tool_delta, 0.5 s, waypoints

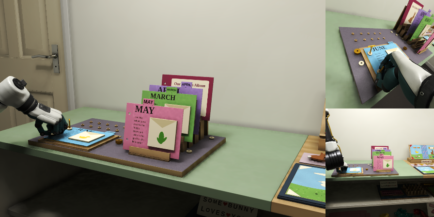R -385 370 1200, -2 96 29, 98 -4 21, 4, tips 17 32 106, 18 59 108, 7 43 69, -10 41 61, -22 40 55. Base. Camera 400, 0 23 97, 100 1 0

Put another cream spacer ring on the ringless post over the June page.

R500500500500500500512t500494500i499510499m500500503r500500502l500499502 B500500500
